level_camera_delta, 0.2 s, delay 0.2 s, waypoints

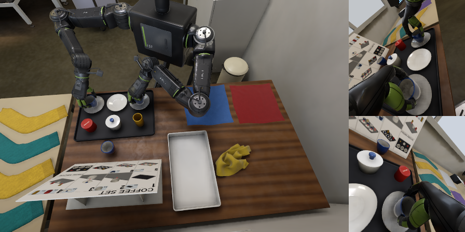R -452 745 456, 1 100 0, -33 0 -94, 47, tips 15 11 124, 24 72 125, 6 75 125, -10 43 56, -22 42 51. L -195 745 484, 0 100 1, 76 -1 65, 49, tips 16 -14 124, 23 -77 125, 6 -78 125, -10 -43 56, -22 -42 51. Base. Camera 802, 1 90 44, 100 -1 0

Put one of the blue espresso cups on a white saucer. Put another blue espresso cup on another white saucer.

R500499500500500500504t500497500i500503500m500503500r500500500l500500500 L500501500500499499504t500503500i500497500m500497500r500501501l500500500 B500500500
